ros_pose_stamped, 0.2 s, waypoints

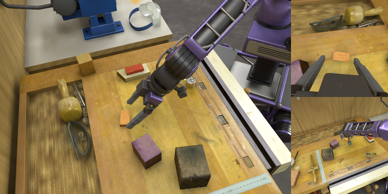R 313 699 47, 51 29 -81, 50 -87 0, 80. Camera 44 1041 649, 33 -54 -78, -88 -47 -5
pose: {position: {x: 0.3128, y: 0.6993, z: 0.0467}, orientation: {x: -0.919, y: -0.246, z: -0.298, w: 0.078}}
gripper: {position: 0.0799}

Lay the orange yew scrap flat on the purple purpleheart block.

pose: {position: {x: 0.3164, y: 0.6990, z: 0.0434}, orientation: {x: -0.918, y: -0.248, z: -0.298, w: 0.078}}
